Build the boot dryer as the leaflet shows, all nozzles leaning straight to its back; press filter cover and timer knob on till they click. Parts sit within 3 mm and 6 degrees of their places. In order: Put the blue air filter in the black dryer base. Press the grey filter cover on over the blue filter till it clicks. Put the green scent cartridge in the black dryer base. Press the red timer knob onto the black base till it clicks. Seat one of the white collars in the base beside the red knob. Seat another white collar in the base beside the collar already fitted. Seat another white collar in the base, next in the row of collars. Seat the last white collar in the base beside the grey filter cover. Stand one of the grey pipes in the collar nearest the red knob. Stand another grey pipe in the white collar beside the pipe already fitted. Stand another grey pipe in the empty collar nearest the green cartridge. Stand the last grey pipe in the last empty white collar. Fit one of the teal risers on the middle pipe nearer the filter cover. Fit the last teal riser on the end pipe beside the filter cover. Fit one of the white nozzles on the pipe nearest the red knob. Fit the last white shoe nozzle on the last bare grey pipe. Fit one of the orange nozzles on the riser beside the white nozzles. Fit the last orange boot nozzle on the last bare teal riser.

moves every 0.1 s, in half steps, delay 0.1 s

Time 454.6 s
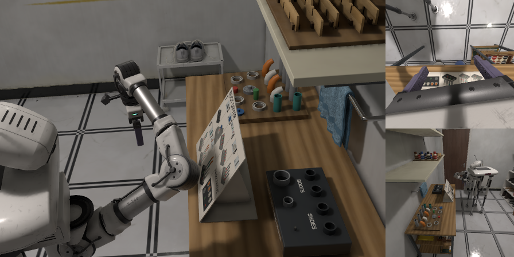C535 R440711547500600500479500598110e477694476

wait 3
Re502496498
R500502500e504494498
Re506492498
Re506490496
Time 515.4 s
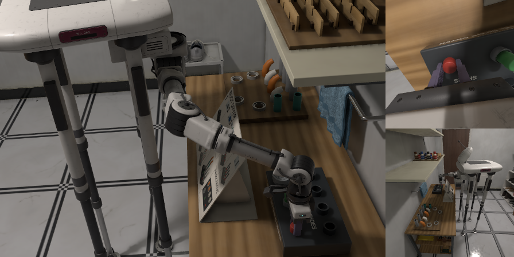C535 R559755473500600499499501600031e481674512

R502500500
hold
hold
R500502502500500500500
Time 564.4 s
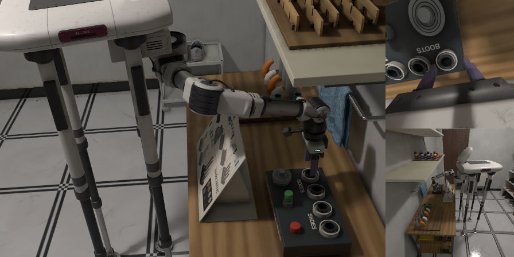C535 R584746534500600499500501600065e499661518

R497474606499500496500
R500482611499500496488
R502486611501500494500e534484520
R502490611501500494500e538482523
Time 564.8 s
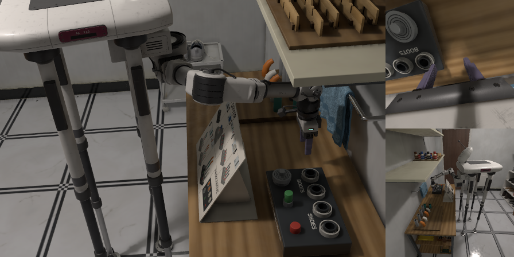C535 R583739554503600499500501600065e502655520

R504490612501500494500e543486526
R506488612501498494500e549488529
R506488612501500494500e552490534
R508490610501500494500e555490539
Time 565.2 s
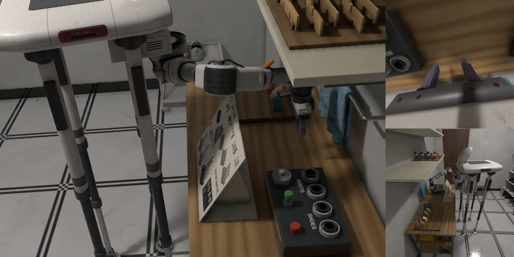C535 R584737578508600499499501600053e511651526

R508490610499500494500e558492544
R510488609500500492500e560492550
R512490611502500492500e561514547
R514490612502500492500e563530547
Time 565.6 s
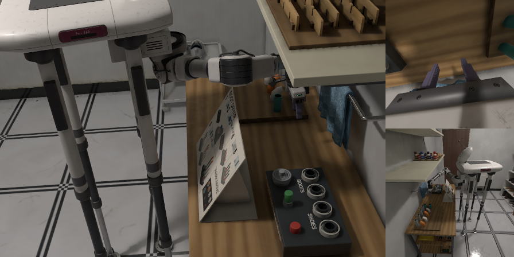C535 R586735601512599499500501600053e523649535

R514490610501500494500e564522560
R516488610499500494500e562508569
R518488611499500494500e559500577
R519490609499498494500e554500580
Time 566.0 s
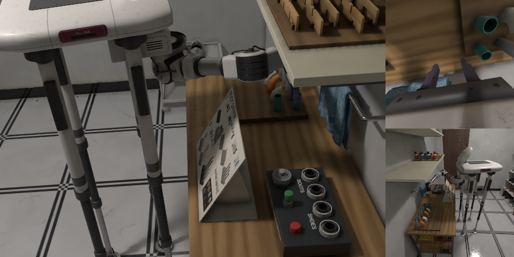C535 R589732624517598499500501600053e537653548

R521490609501500494500e549498585
R521490609501500494500e546504588
R523490608501500494500e541506591
R522492603501500494500e535506592
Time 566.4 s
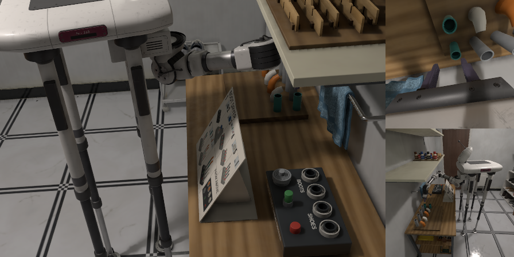C535 R594730647521598499500501600053e548654566

R521498591
R516504573501498496500
R510512545
R505516522500500498500
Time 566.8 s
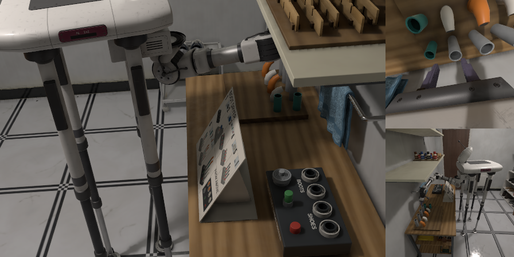C535 R598730667524597500499500600053e554656583

R503512507
hold
hold
hold
hold
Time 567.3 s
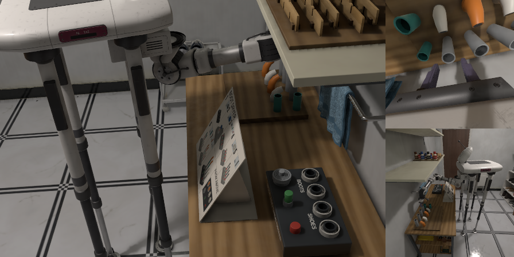C535 R598732670525597500500500600053e555658586

R500516500
R498532500e503510505
R498548500
R500552500
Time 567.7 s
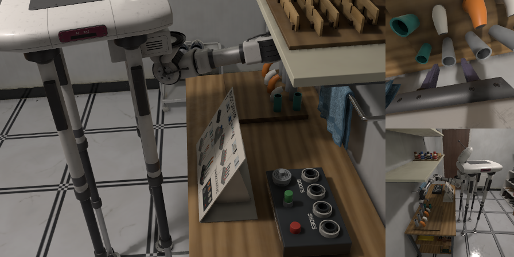C535 R598738669525597500499500600053e555660586

R500546500
R500530500500500500471
R500514500
R500506500
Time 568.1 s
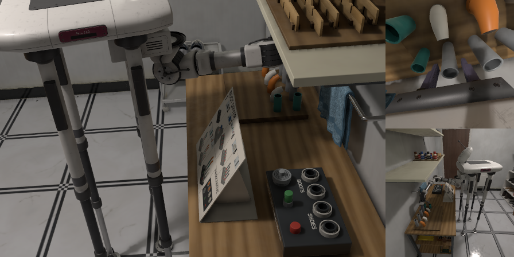C535 R598745669525597500499500600053e556664587

hold
hold
hold
hold
R500480500
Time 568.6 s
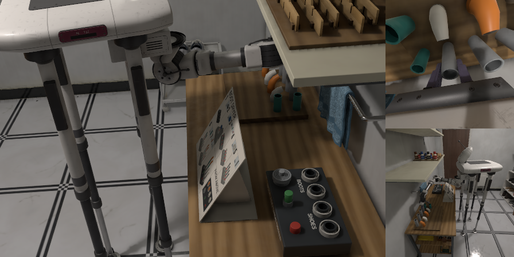C535 R598745669525597500499500600034e556664587

R500456500e494468499
R498428498
R498410491
R497402475
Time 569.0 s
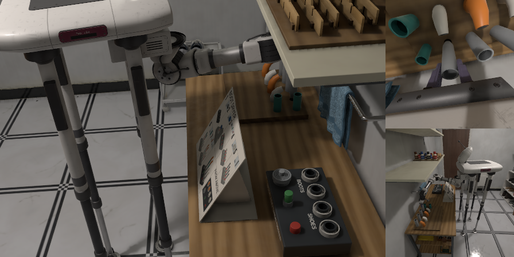C535 R598734669525597500499500600034e555659586

R495408458e477448458
R490426434e471456438
R486448415e471490418
R486472398e468510405
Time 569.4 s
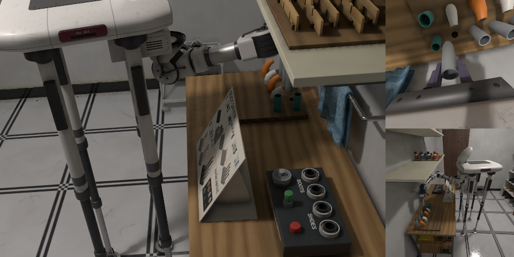C535 R596717659525597500499500600034e550649577

R485488392e458506402
R486498390e450500405
R484500390e444500410
R486502388e439500415
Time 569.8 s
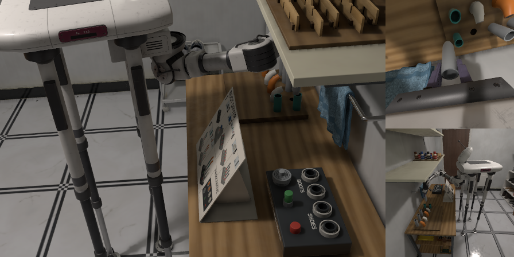C535 R593714636525597500499500600034e542650557

R488502389e436502420
R488502389e431506423
R488502391e428510426
R488502389e427508434
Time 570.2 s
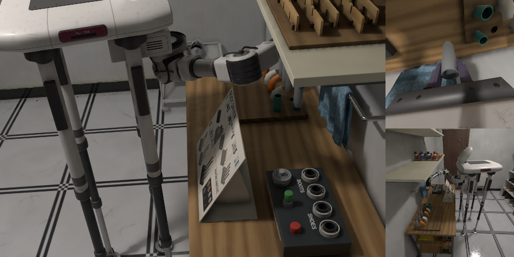C535 R590715610525597500499500600034e524652535

R490500389e425510440
R490502389e424512446
R490502389e425512452
R492502388e427512459
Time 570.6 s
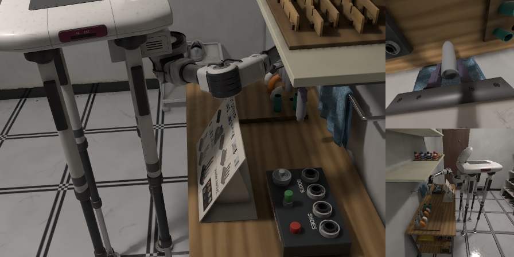C535 R588715589524597500499500600034e512653526

R492502388e430516464
R492502390e433516469
R494500390e436514473
R494500388e443514479
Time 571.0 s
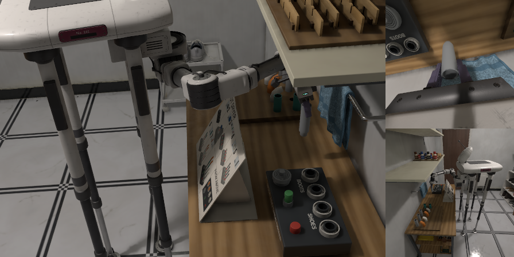C535 R587715566524597500499500600034e497657518

R496502388e447516482
R496502388e452516485
R496502388e461514489
R496502388e467514491
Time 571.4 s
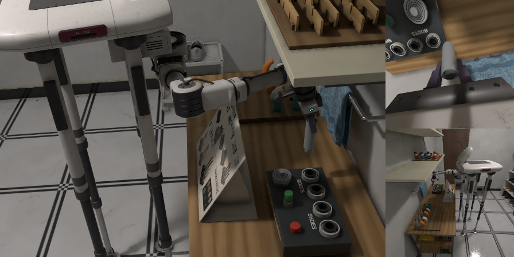C535 R585716539524597500499500600034e484661514

R498502389e473510494
R499502387
R499500387
R501500387e497514497
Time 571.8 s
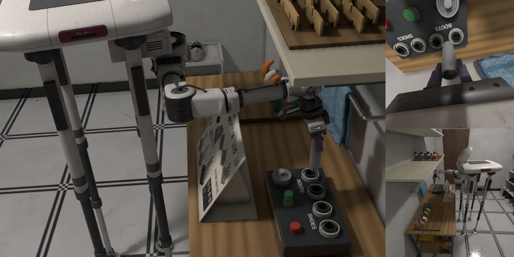C535 R585716519524597500499500600034e481663513

R501502387e506508499
R500502389e512508501
R500502389e522512501
R502504390e526512504
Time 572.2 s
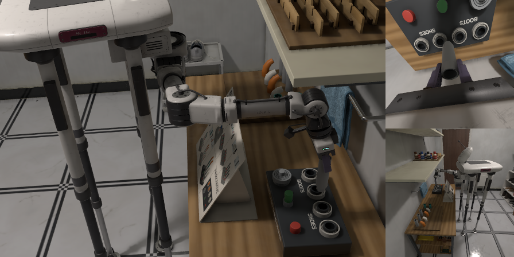C535 R585716492524597501499500600034e483667513

R504510392e538510506
R505518407
R504524429
R503528458
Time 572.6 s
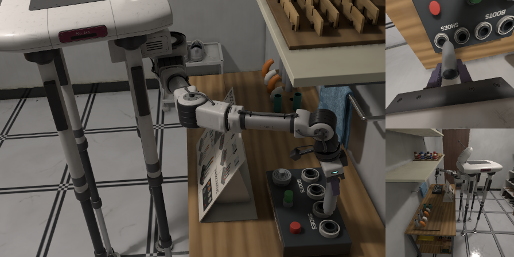C535 R585719475524597501499499600034e489669514

R504526482
R503516497
hold
hold
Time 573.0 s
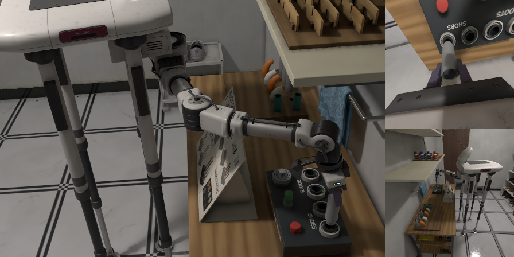C535 R585723471524597500499500600034e492672514

R500500500
hold
R500504500
R500508502
R500516502
R500520500
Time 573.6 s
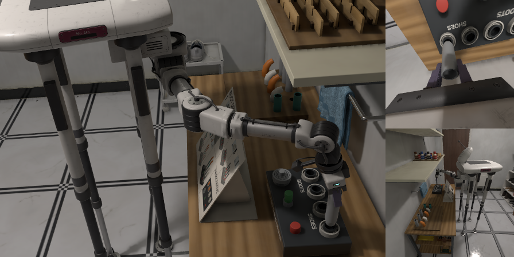C535 R585724471524597500499500600034e492673514

R500524500
R500524500
R500524500
R500522500
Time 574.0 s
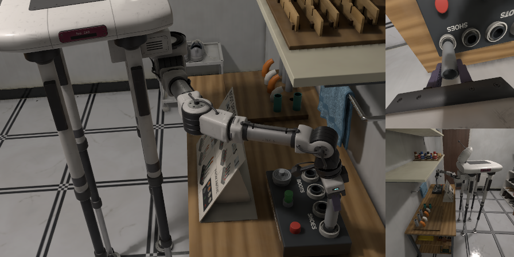C535 R585729471524597500499500600034e492675514

R500514500
hold
hold
R500502500500500500513
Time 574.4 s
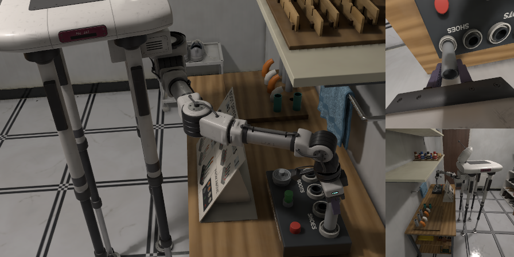C535 R585732471524597500499500600034e492677514

R500498500
hold
hold
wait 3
R500476500e498480502
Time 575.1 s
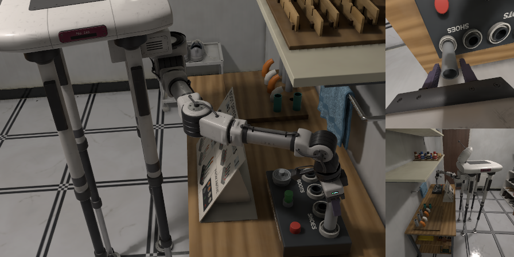C535 R585731471524597500499500600047e492677514

R500452500
R499432504
R501430515
R501438539
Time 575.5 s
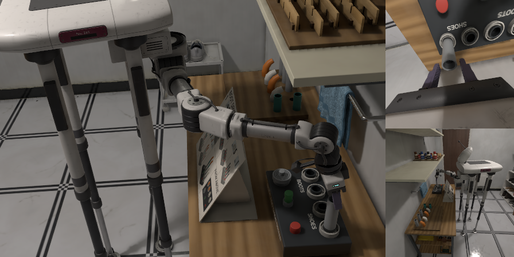C535 R585721472524597500499500600047e491670514

R504450566500500502500e478468497
R504466593e474468496
R506478608502500502500e476472499
R505490616501500504500e482480500
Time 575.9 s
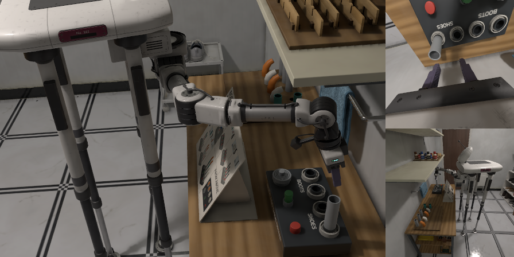C535 R586712484524597499500501600047e487665514

R506492618e494484501
R506494618501500504500e502486502
R506494618503500505506e507480506
R506494618
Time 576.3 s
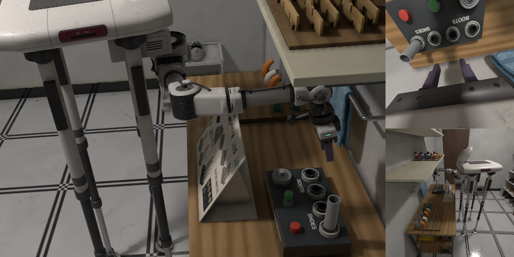C535 R587710508521598499500501600047e485661514

R506494618501498504500
R507494616e528482510
R507494616501500504500e536478514
R505494616501500504500e541478517
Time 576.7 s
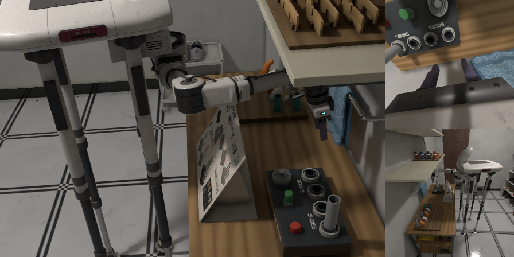C535 R589709533519598499499501600053e489657515

R504494618501500504500e547480521
R504494618501500504500e552482524
R505494616501500506500e557482527
R507492616e562482532
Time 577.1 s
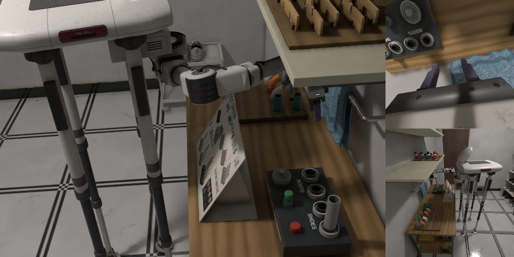C535 R590708557516599499500501600053e498653520

R507494616501500504500e563482537
R505494616501498504500e565484541
R505494616501500504500e568488546
R505494616501500504500e568486552
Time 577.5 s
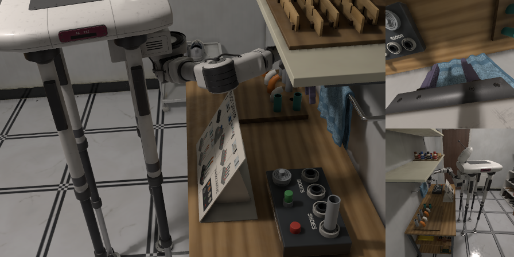C535 R591706581512599499499501600053e512649527

R507494616501500504500e572504553
R507494616501500504500e576520556
R505494616501500504500
R505494616501500504500
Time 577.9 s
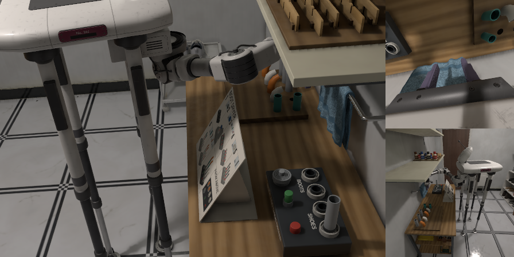C535 R592705609509600500500500600053e531650542

R505494616499500504500
R507494616499500504500e558492587
R507494614501498504500e552490590
R507494614501498504500e547496593
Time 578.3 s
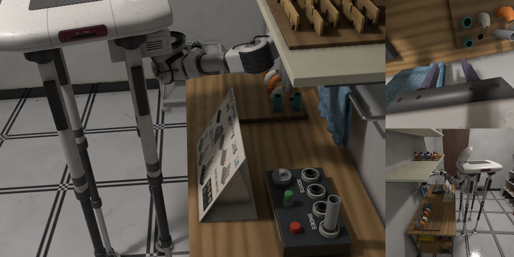C535 R593704630506600499500501600053e541649555

R505494616e544500598
R506494618500500502500e537500601
R507494616502500502500e532502604
R507498614502500502500e527508607
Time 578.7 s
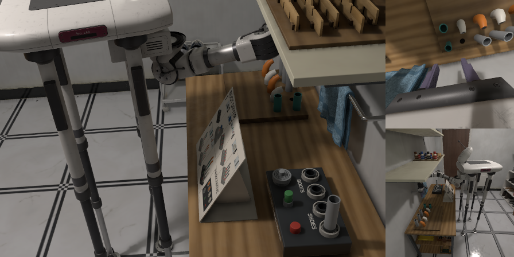C535 R595702655503600499499501600053e550649576

R505506614500500502500e521516607
R505526606e516522602
R506548594500500500500e511530589
R505574569502500500500e511542562
